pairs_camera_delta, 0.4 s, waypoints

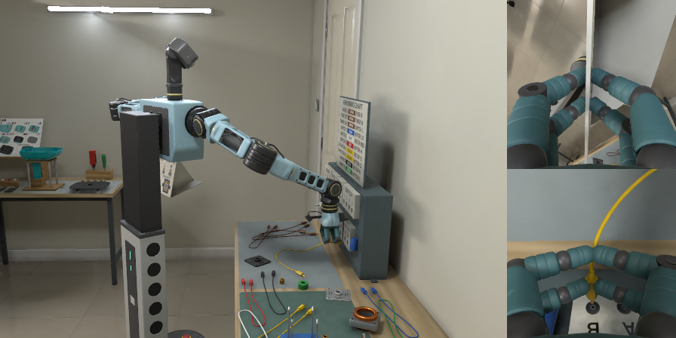R 285 284 1681, 4 98 21, -4 -21 98, 0, tips 19 -5 109, 19 7 110, -19 9 108, -19 -10 108. L -464 -150 2392, -21 98 5, 78 14 60, 0, tips 18 4 129, 19 -9 129, -19 -9 130, -19 3 129. Base. Camera 713, 1 -98 -21

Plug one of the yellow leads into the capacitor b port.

R: position x=+12 y=+1 z=+1 rotation rx=+0.0 ry=-0.4 rz=-0.2 thumb thumb_x=+0 thumb_y=+6 thumb_z=-5 index index_x=+0 index_y=-10 index_z=-8 middle middle_x=+0 middle_y=-7 middle_z=-5 ring ring_x=+0 ring_y=+8 ring_z=-6 | L: position x=+0 y=-1 z=+0 rotation rx=+0.1 ry=+0.0 rz=-0.2 thumb thumb_x=+0 thumb_y=-18 thumb_z=-10 index index_x=+0 index_y=+35 index_z=-29 middle middle_x=-1 middle_y=+38 middle_z=-33 ring ring_x=+0 ring_y=-32 ring_z=-24 | base forward=+0 left=+0 turn_left=+0.0
